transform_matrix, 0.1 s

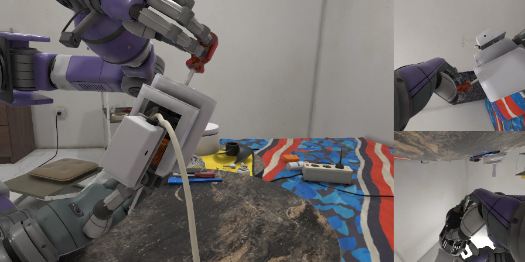R 702 108 240, 55 46 69, -41 88 -26, 75, tips 23 4 124, 21 95 126, 4 95 125, -13 93 122. L 729 169 400, 61 62 -49, -76 64 -13, 18, tips 15 -30 124, 24 -64 125, 7 -63 125, -10 -43 55. Camera 960 -124 375, -60 77 -23, 79 62 2
right matrix: 0.728 -0.407 0.551 0.702 0.139 0.876 0.463 0.108 -0.671 -0.260 0.694 0.240; gripper: 0.075; thumb: 0.023 0.004 0.124; index: 0.021 0.095 0.126; middle: 0.004 0.095 0.125; ring: -0.013 0.093 0.122
left matrix: -0.237 -0.756 0.610 0.729 -0.449 0.642 0.622 0.169 -0.861 -0.126 -0.492 0.400; gripper: 0.018; thumb: 0.015 -0.030 0.124; index: 0.024 -0.064 0.125; middle: 0.007 -0.063 0.125; ring: -0.010 -0.043 0.055

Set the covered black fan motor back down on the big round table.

right matrix: 0.730 -0.406 0.550 0.702 0.140 0.877 0.460 0.109 -0.668 -0.259 0.697 0.243; gripper: 0.061; thumb: 0.020 0.063 0.105; index: 0.020 0.057 0.123; middle: 0.004 0.074 0.123; ring: -0.012 0.084 0.122
left matrix: -0.238 -0.756 0.609 0.728 -0.448 0.642 0.622 0.168 -0.861 -0.125 -0.492 0.399; gripper: 0.003; thumb: 0.019 -0.054 0.116; index: 0.021 -0.051 0.121; middle: 0.006 -0.052 0.120
